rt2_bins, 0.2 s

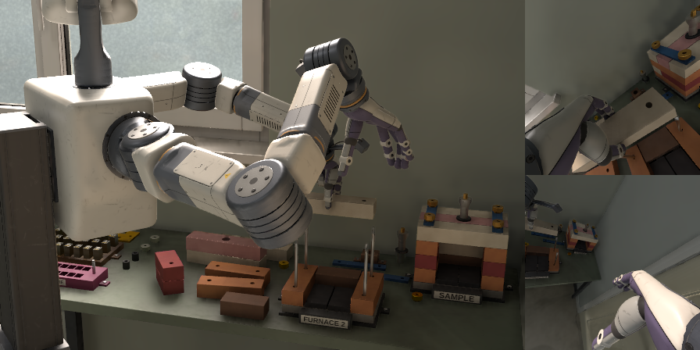R 421 -381 491, 0 0 -100, 100 0 0, 96, tips 15 -12 123, 21 106 124, 4 106 125, -13 107 122, -28 104 102. L 666 54 251, 0 0 -100, -74 -67 0, 48, tips 15 -16 124, 23 -78 125, 7 -78 125, -10 -42 56, -22 -42 51. Base. Camera -459 -1431 896, 50 81 -30, 85 -53 0

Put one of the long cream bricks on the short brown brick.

0 128 128 128 128 128 128 0 128 128 128 128 128 128 128 128 128 128 128 128 128 128 128 130 109 124 128 128 129 167 128 128 128 128 128 128 128 128 128 127 127 127 128 128 128 128 128 128
